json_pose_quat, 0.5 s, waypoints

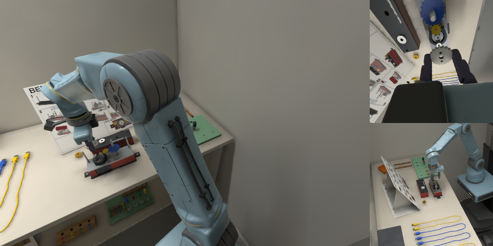R 522 132 146, 0 0 -100, -97 24 0, 36. Base. Camera 5 130 550, 59 -50 -64, -64 -76 0
{"arm": {"position": [0.522, 0.132, 0.146], "rotation": [0.001, 0.617, -0.787, -0.001], "gripper": 0.036}, "base": [0.000, 0.000, 0.000]}

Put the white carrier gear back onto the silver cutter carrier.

{"arm": {"position": [0.522, 0.133, 0.107], "rotation": [-0.002, 0.619, -0.786, 0.000], "gripper": 0.029}}
